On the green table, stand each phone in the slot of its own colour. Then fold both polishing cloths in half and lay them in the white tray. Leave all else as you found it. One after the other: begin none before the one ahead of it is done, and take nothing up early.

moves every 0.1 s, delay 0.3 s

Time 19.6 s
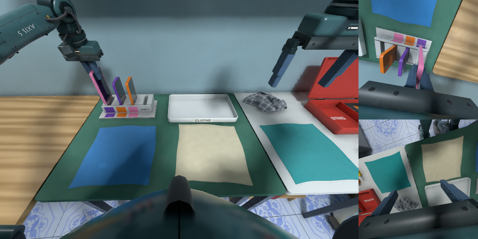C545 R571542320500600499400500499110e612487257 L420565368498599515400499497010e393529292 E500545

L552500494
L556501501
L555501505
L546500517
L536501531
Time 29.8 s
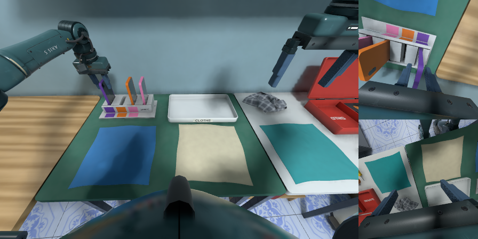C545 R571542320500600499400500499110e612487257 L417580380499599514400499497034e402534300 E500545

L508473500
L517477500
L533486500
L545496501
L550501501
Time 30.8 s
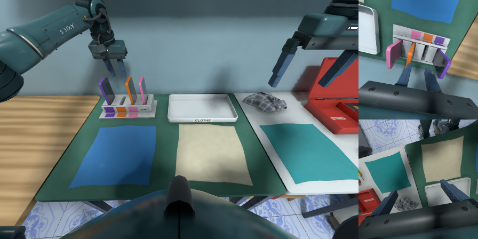C545 R571542320500600499400500499110e612487258 L443567381499599515400499497034e414529306 E500545

L500518500
hold
hold
hold
hold
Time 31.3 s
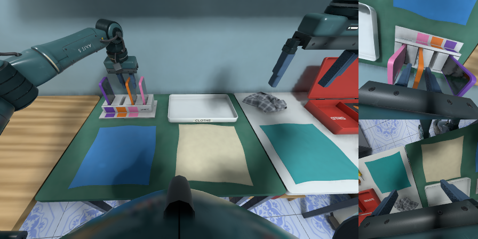C545 R571542320500600499400500499110e612487257 L446581381499599515400500497034e413535306 E500545

L500500500500500500466
hold
hold
hold
hold
hold
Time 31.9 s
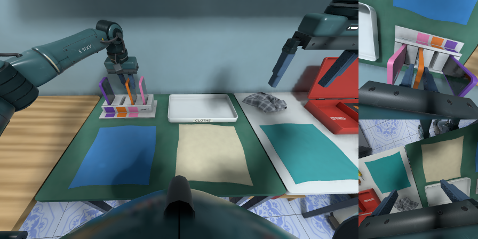C545 R571542320500600499400500499110e612487257 L446581381499599515400500497015e413535306 E500545

L500497500
L500491500
L500481500
L501471499
L497468499
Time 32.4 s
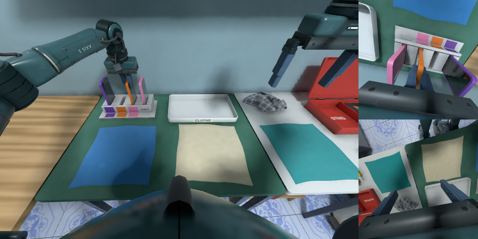C545 R571542320500600499400500499110e612487257 L446579381499599514400500497010e413534306 E500545

L491470500
L481479499
L469491499
L468503499
L479512499
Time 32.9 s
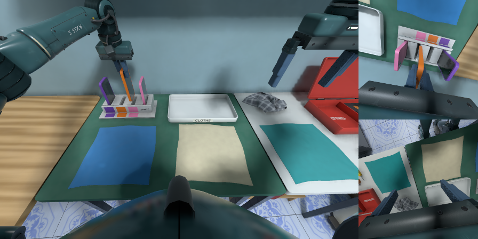C545 R571542320500600499400500499110e612487257 L442565381499599515400499497010e413527305 E500545

L491513500
L497506500
L499501500
hold
hold
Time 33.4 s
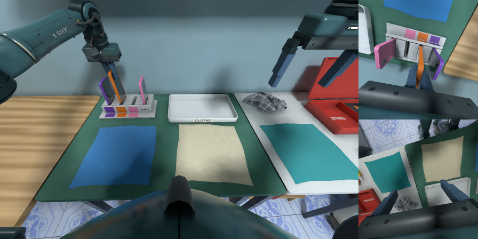C545 R571542320500600499400500499110e612487257 L432569380499599515400499497010e408529303 E500545

hold
L500505500
L500511500
L499517500
L499520500
L500519500
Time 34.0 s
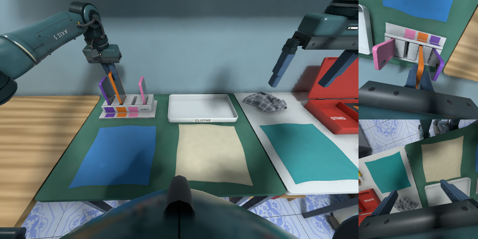C545 R571542320500600499400500499110e612487257 L432572380499599515400499497010e408531303 E500545

L500514500
L500508500
L500505500
hold
hold
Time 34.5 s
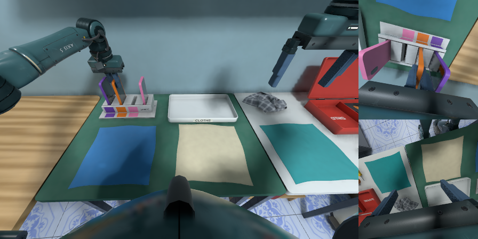C545 R571542320500600499400500499110e612487257 L432580381499599515400499497010e406535303 E500545

L500500500500500500524
hold
hold
hold
hold
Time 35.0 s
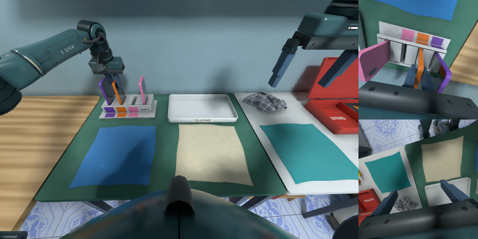C545 R571542320500600499400500499110e612487257 L432581381499599515400499497024e406535303 E500545

hold
L500499500
L500494500
L500487500
L501479500
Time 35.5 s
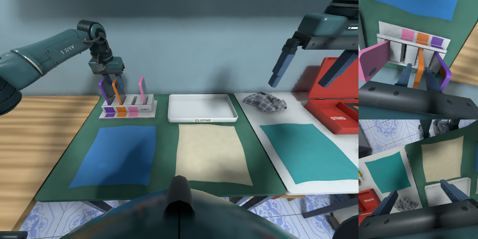C545 R571542320500600499400500499110e612487257 L432580381499599515400499497034e406535303 E500545

L502474500
L508473500
L517477500
L532486501
L545496501
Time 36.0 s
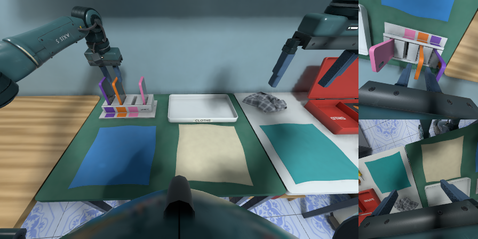C545 R571542320500600499400500499110e612487258 L433570381499599515400499497034e409530303 E500545

L550502501
L547505501
L533516501
L519527501
L507533501
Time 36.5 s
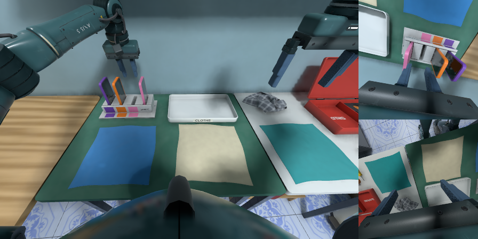C545 R571542320500600499400500499110e612487258 L455567381499599515400499497034e421528308 E500545

L501530501
L499518500
L500506500
hold
hold
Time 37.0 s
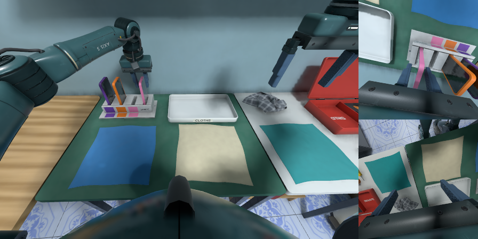C545 R571542320500600499400500499110e612487257 L460581381499599515400500497034e422534309 E500545

hold
L500500500499500500466
hold
L500499500500500500500
hold
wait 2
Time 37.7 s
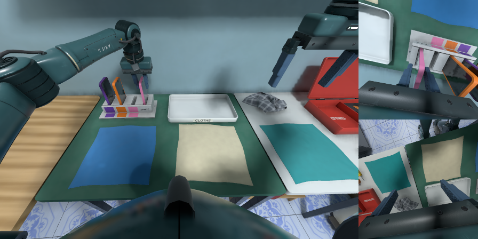C545 R571542320500600499400500499110e612487257 L460581382499599514400500497021e423534309 E500545

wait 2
L500497500
L500491500
L501481500
L501472500
L497468499
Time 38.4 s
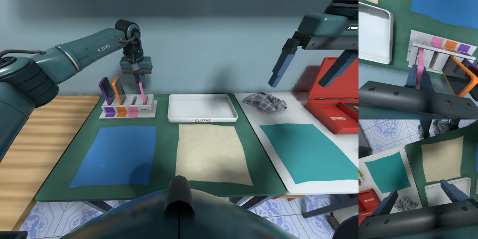C545 R571542320500600499400500499110e612487257 L460580381499599514400500497010e423534309 E500545

L491470499
L480479499
L469491499
L468503499
L479512499
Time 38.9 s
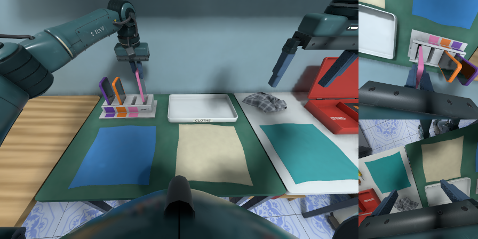C545 R571542320500600499400500499110e612487257 L457566381499599514400499497010e422527308 E500545

L490513500
hold
hold
hold
hold
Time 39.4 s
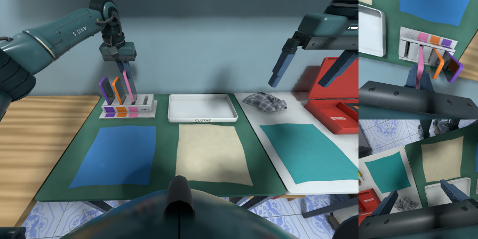C545 R571542320500600499400500499110e612487257 L446569381499599514400499497010e415529306 E500545

hold
L500505500
L499511500
L498518500
L499520501e497506500
L500519500
L500514500
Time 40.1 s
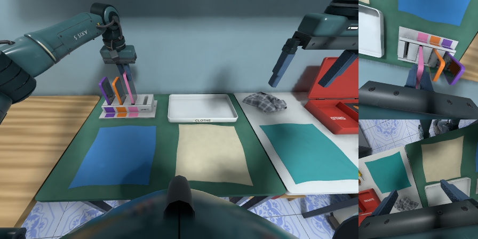C545 R571542320500600499400500499110e612487257 L446572381499599514400499497010e415531306 E500545

L500509500
L500504500
L500501500
hold
L500500500
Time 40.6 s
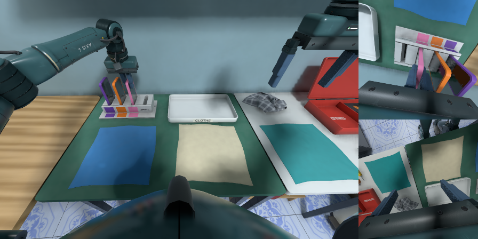C545 R571542320500600499400500499110e612487257 L446580381499599514400500497010e414534306 E500545

hold
L500500500500500500524
hold
hold
hold
hold
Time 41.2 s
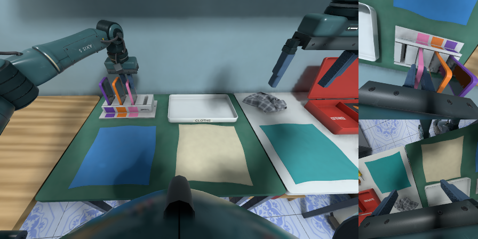C545 R571542320500600499400500499110e612487258 L446581381499599514400500497024e414534306 E500545

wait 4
R502499499500502500500
R506498498500505500500
R511497496501508501500
R515496495501512502500
R518495493501515502500
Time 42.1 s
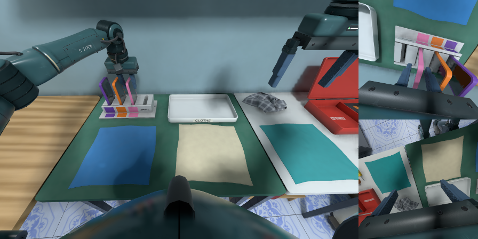C545 R572542320500600499400500501110e612487257 L446581381499599514400500497034e414534306 E500545

R521495491501518502500
R523496489501521503500
R525497487500524504500
R525499486500526505500
R525501484499527506500
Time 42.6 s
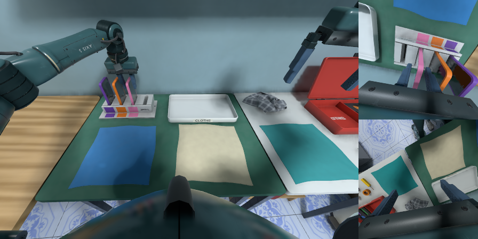C545 R581540316497600501404496527110e619491248 L446581381499599514400500497034e414534306 E500545

R523503483498528508500
R520506483497529509500e518531481
R516510484496529509500e517534485
R512513486494528510500e515535489
R508514488492527510500e514538493
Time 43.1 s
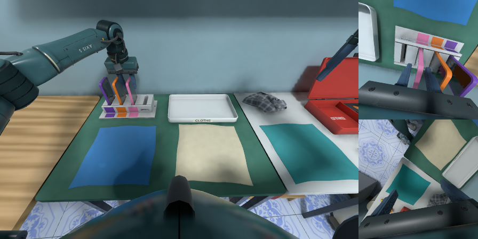C545 R594540308486599504430487570110e628504236 L446581381499599514400500497034e414534306 E500545

R502517491492524510500e512540499
R496519496492520510500e510541505
R490520502492516510500e507539514
R484521507493511509500e506539520
R477520511494506507500e502540527
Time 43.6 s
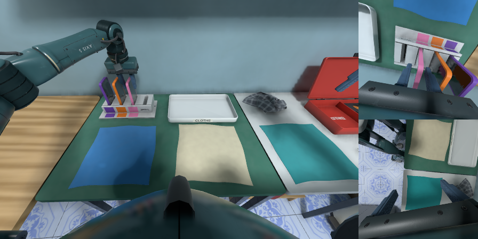C545 R598548302470595503474488596110e635525234 L446581381499599514400500497034e414534306 E500545

R469518515496501505500e498536535 Le501498500
R462517520499495504500e494529541
R455515523502490502500e490524545
R450512523505486500500e486518548
R448508521506484499500e481509550
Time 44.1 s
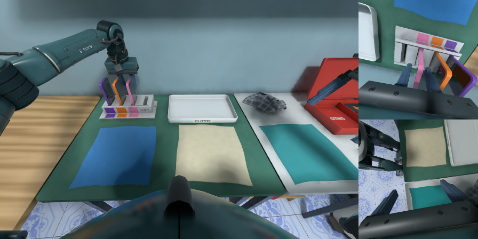C545 R586559308458591498487496599110e635545250 L446581381499599514400500497034e414535306 E500545

R448504517507483497500e478502549
R449502514508483495500e477495545
R451501510509483493500e475489542
R455499507509485492500e474485538
R459499505509486492500e476482532
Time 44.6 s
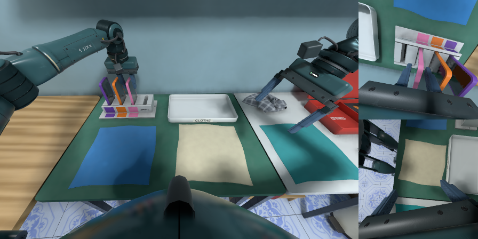C545 R559563318461592495460488591110e624548276 L446581381499599514400500497034e414534306 E500545

R464499503509487492500e476481528
R469499502508488492500e478480523 L500500500e500503500
R474499501508490492500e479480519 Le500499500
R478499500507492493500e481481515
R483500499506493494500e485485511
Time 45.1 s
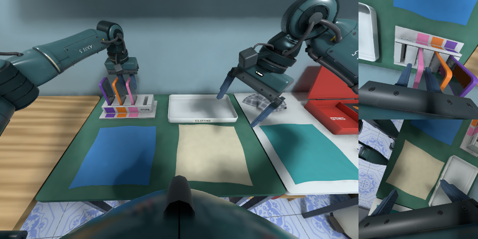C545 R536562321477597502435483574110e611539293 L446581381499599514400500497034e414534306 E500545

R487500500505495495500e486488509
R491500500504496496500e490490506
R494500500502497498500
hold
R500500500500500500500
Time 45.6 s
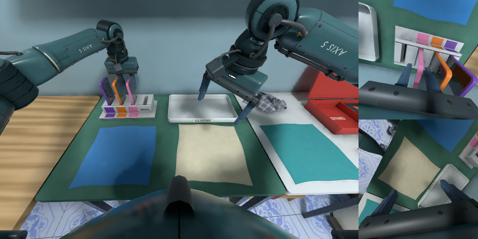C545 R527562321488599510424484563110e603531299 L446581381499599514400500497034e414534306 E500545

hold
hold
L500494500
L500486500
L501478500
L501473498
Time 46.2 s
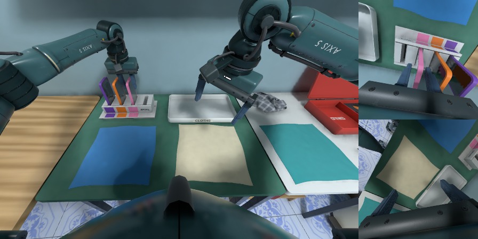C545 R526562321489599511423484561110e602531299 L446580381499599514400500497034e414534306 E500545

L501472492500497500500
L500474482499493499500
L499484464497485498500
R498501500500501500493 L499494449496478497500
R488505499499505501500 L494505446495475496500
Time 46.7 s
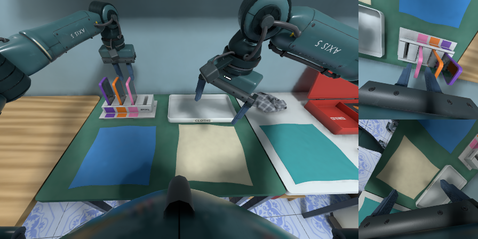C545 R526562321489599511423484561110e602531299 L446567377499599514400500492034e412528305 E500545

R477510499497509502484 L489511451495473495500
R465516500495515503500 L485515459494472495500
R456520500494519504482 L484517464494471494503
R452522499493521504500 L482519466494471493500
R450522499493521505482 L479520467494471493500
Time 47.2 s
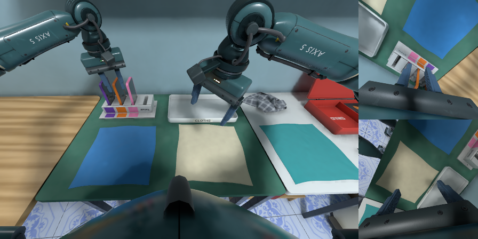C545 R517566321488599509432485572090e595532304 L442569352502600507414505449034e393531293 E500545

R450522499493521505500 L479521467494471493500
R450522499494521505483 L480521468494471494500
R452522499494521505500 L480520468494472494500
R454524500494521505486 L479520468494471494503
R460528500494519504500 L481522471495471494500
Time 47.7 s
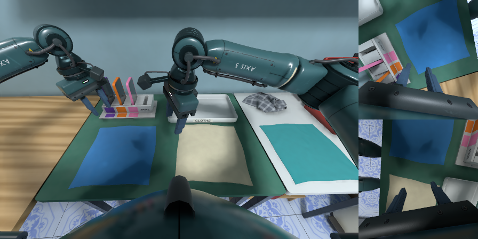C545 R491578320482598502466492594054e574538312 L432579334513599501454507412037e378537276 E500545

R468532500495516504500 L484526475495473494500
R479536501497510503500 L487532480496481495500
R487537501 L490536486498490498500
R493532500 L494535492499496500500
R498525500 L497529497
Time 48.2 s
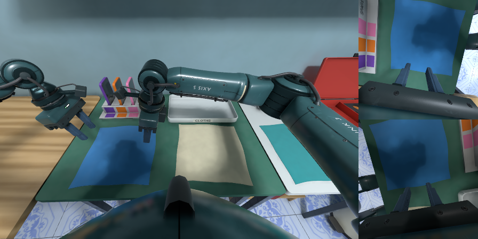C545 R472594319476597499496500600040e560547313 L423593320524597501500501400040e369541256 E500545

R501514501 L499516500
L500506500
R500500500
hold
hold
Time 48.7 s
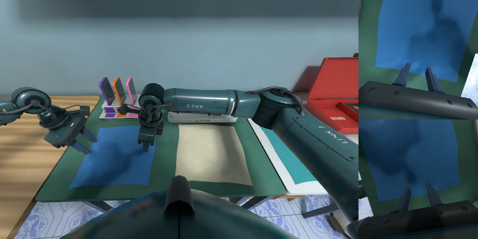C545 R470605320476597499496500600040e558552312 L421605317524597501504500400040e369543254 E500545

hold
hold
R500499499
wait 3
R500503498 L500503498
R499509493500501500500 L500509495500501500500
R499513492500502500500 L500513494500502500500
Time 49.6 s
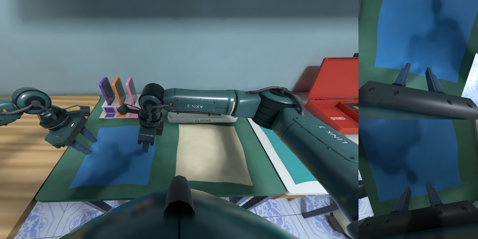C545 R470605319476597499496500600040e558552312 L421605317524597501504500400040e369543254 E500545

R499514496 L501513497
R499511499 L501510499
R499506500 L501507500
R499504500 L500504500
hold
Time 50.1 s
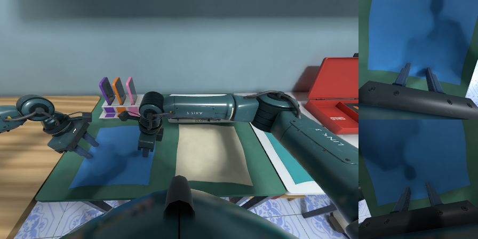C545 R469610317476597499498500600040e558555312 L421610316524597500502500400040e369544253 E500545

hold
R499503500500500499490 L500504500500500500490
hold
R499503500500500500490 L500503500499500499490
R500503501500500500490 L500503500499500499490
R500503501500500500490 L500503500500500500490
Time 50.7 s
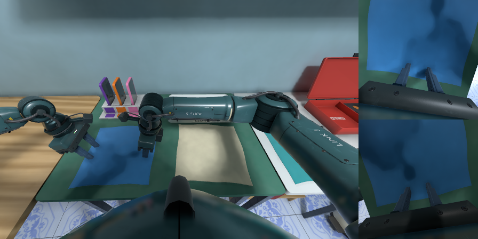C545 R469610317476597499498500600031e557555312 L421610316524597501502501400031e369544253 E500545

R500503501500500500490 L500503500500500500490
R500503501500500500490 L500504500500500500490
R501504501500500500494 L500504500500500500494
R501504501500500500495 L500504500499499500494
L499504500
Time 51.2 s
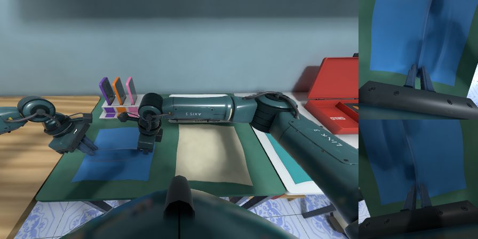C545 R469610317476597499498500600011e557555312 L422610316524597501502500400011e369544253 E500545

R501504500500500499500
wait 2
R501502500 L499502500
R501500500 L499500500
R501497500 L499497500
R500493500 L499493500
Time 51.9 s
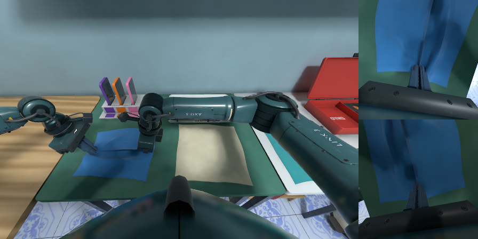C545 R469610317475597500498500600003e558555312 L422610316525597501503500400003e369544253 E500545

R500483500 L500483500
R500472500 L500472500
R501460500501499500500 L500460500501500500500
R500452500 L500451500502500500500
R500446500502500499500 L500446500503500500500
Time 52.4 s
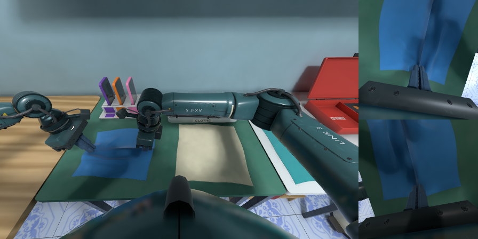C545 R469603317476597500498500600003e558552312 L422603316524597500503500400003e368543252 E500545

R502445501503500499500 L502445501503501500500
R511449506505500500500 L511449506504501501500
R523456512506500500500 L523456513505500501500
R537470521506500500500 L537471521506500500500
R547484528507500500500 L546485528507501500500e517492543
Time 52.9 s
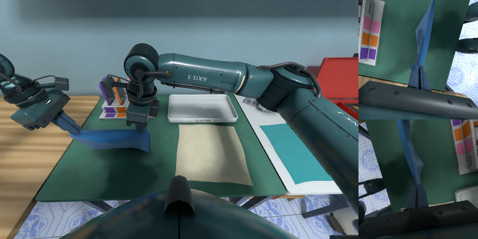C545 R471576318476597505497494600003e558536313 L423576317524597506502506400003e369539253 E500545

R552495531507500500500 L552495532508500500500
R554500531507500500500 L554499533508500501500
R554502532507501499500 L554502533507500500500
R553502533508501499500 L553502535507500500500
R552501535508501500500 L551502536508500500500
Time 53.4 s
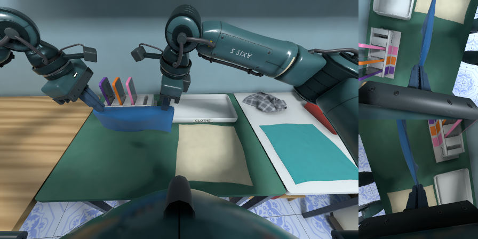C545 R495567332475595517497482598003e580533310 L447567331523596518502518402003e378536276 E500545

R552501536508501500500 L551502537509500500500
R549501537508500499500 L548503538509500500500e539496532
R546501538508500499500 L545503539508500500500
R543501540508500500500 L542502541509500500500
R542501542508500500500 L540502543509500501500
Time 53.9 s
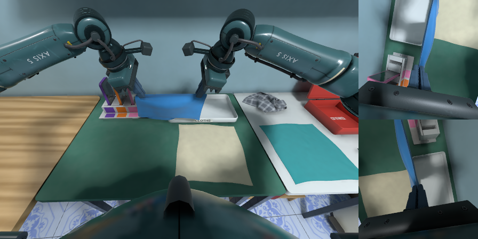C545 R522568351476592531498468595003e600537301 L474568350523592531501531405003e398534297 E500545

R540501543509501500500 L538502545509500501500
R538501543509501500500 L536502545509500500500
R532501542508500499500 L530503543509500500500
R525502540508500499500 L523504541509500500500
R516502536508501500500 L513504538508500500500
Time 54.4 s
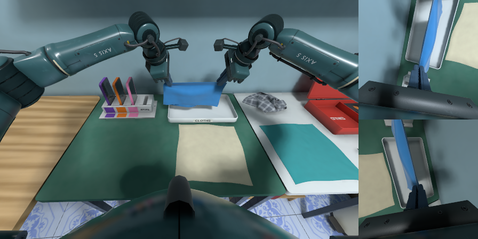C545 R543568374475586544499454589003e607540296 L496568372523587544501545411003e421534309 E500545

R509502532507501500500 L506503534508500500500
R504501528506500500500 L501503529507499500500
R501501523505500500500 L498503524506499501500
R500501513 L497503515
hold
